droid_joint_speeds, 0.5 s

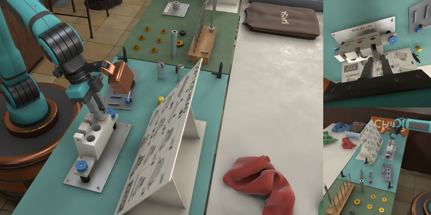R joints 25 0 102 11 63 -34, 666 -241 952, 31 4 -95, -10 99 1, 23. Camera 1051 -753 1572, -25 67 -70, 93 36 0

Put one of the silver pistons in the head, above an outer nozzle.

[0.00, 0.00, 0.04, 0.00, -0.04, -0.01, 1.00]
